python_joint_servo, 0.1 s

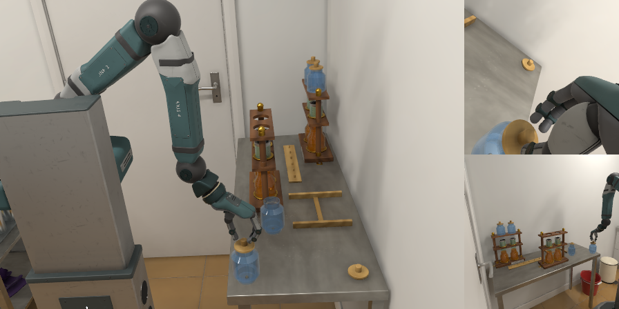R joints 104 46 135 -39 0, -27 -405 151, -1 -1 -100, -24 -97 1, 26, tips 15 26 125, 25 68 126, 7 65 125. Torso joints 781. Base. Camera -968 -463 847, 90 6 -43, 3 -100 -9
arm.servo_j([1.818, 0.802, 2.364, -0.680, -0.005])
arm.gripper.move(0.026)
arm.move_thumb(0.015, 0.026, 0.125)
arm.move_index(0.025, 0.068, 0.126)
arm.move_middle(0.007, 0.065, 0.125)
torso.move(0.781)
base.move(0.000, 0.000, 0.000)

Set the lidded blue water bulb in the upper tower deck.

arm.servo_j([1.818, 0.754, 2.374, -0.630, -0.003])
arm.gripper.move(0.067)
arm.move_thumb(0.015, 0.006, 0.124)
arm.move_index(0.024, 0.089, 0.125)
arm.move_middle(0.007, 0.088, 0.125)
